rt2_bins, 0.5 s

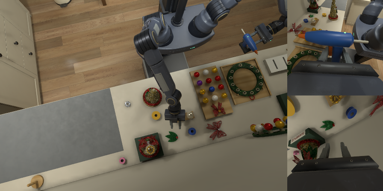R 680 -223 989, 65 0 -76, 30 92 26, 35. L 296 334 1060, 13 -82 -56, -99 -16 0, 41. Base. Camera 690 -419 2039, -22 5 -97, 24 97 0

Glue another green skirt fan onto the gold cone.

0 158 147 80 90 158 139 173 128 129 128 128 128 128 167 128 128 128
